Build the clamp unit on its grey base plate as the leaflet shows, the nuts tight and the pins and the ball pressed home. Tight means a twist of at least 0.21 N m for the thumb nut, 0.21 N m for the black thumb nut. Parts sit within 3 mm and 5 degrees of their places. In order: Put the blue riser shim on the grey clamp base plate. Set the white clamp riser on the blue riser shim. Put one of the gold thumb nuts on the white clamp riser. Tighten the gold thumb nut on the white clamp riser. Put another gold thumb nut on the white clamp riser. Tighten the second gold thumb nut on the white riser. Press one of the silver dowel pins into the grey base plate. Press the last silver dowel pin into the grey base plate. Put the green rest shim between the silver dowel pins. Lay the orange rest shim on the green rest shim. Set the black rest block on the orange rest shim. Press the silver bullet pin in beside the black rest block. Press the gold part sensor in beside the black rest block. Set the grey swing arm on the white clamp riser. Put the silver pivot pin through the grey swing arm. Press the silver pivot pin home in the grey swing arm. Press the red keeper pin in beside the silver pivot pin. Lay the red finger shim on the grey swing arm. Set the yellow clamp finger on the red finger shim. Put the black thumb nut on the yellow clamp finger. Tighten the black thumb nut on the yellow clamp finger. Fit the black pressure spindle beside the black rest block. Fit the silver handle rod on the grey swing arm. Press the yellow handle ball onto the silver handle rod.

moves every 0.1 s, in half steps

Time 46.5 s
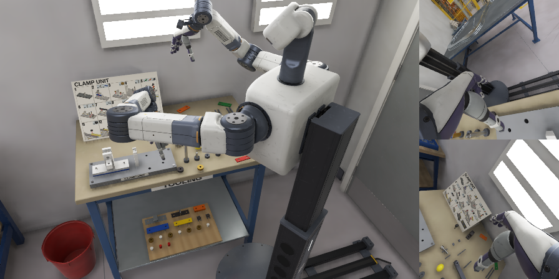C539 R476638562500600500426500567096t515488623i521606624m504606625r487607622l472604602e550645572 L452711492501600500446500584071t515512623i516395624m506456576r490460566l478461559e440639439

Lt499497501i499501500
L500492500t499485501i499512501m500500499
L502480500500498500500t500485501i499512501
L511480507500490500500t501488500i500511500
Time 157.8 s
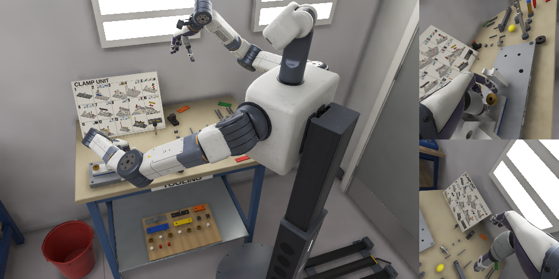C539 R475638562500600500426500567096t515488623i521606624m504606625r487607622l472604602e550645572 L410738504502600501456502410006t497469624i533440626m507456569r490458562l478460556e448673425

Lt516509500i485492500
Lt515506500i485495500
Lt510499499i492502499
Lt504491498i498510498
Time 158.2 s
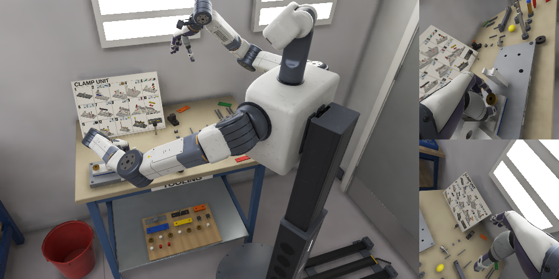C539 R475638562500600500426500567096t515488623i521606624m504606625r487607622l472604602e550645572 L410738504502600501456502410018t515477624i515431626m507456569r490458562l478460556e448673425

Lt501485497i501515497
Lt498485497i502515497
hold
Lt497486497i503514496
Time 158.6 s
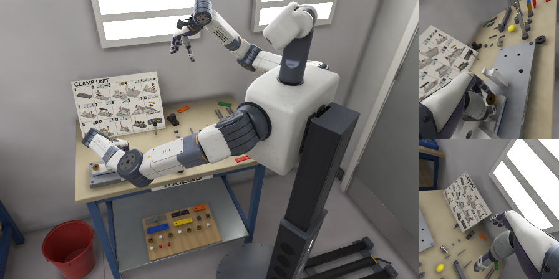C539 R475638562500600500426500567096t515488623i521606624m504606625r487607622l472604602e550645572 L410738504502600501456502410014t515474624i515435626m507456569r490458562l478460556e448673425

Lt497485497i504515496
Lt496484496i505515495
Lt496483497i505516495
Lt497482497i503516495
